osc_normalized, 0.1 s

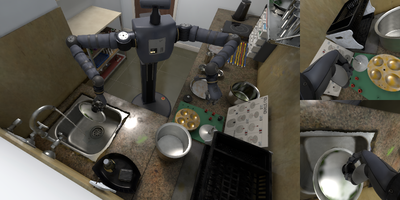R 344 -521 112, 32 -73 -60, 11 66 -75, 31, tips 15 27 124, 24 71 125, 6 74 125, -10 43 56, -22 42 51. L 585 208 244, 1 0 -100, -100 -9 0, 0, tips 21 -44 80, 17 -47 124, 6 -44 75, -10 -40 66, -22 -39 60. Base. Camera 1012 -303 1028, -56 16 -81, 26 96 1

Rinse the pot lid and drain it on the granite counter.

[-0.015, -0.043, -0.015, -0.057, 0.064, 0.082, 0.67, 0.000, 0.000, 0.000, 0.000, 0.000, 0.000, 0.000, 0.000, 0.000, 0.000, 0.000, 0.000, 0.000, 0.000, 0.000, 0.000, 0.000, 0.000, 0.000, 0.000, 0.000, 1.00, 0.000, 0.000, 0.000, 0.000, 0.000, 0.000, 0.000, 0.000, 0.000, 0.000, 0.000, 0.000, 0.000, 0.000, 0.000, 0.000, 0.000, 0.000]
